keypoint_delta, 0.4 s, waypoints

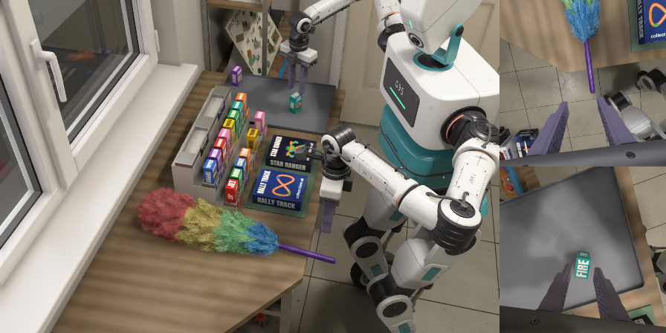R 160 1151 1678, 1 100 0, 74 -1 -67, 38. L 191 1058 960, 0 100 0, 25 0 97, 50. Base. Camera 1255, 0 67 74, 100 1 0

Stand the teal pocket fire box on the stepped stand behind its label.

R499545499504500498498500504 L500500500 B500500500
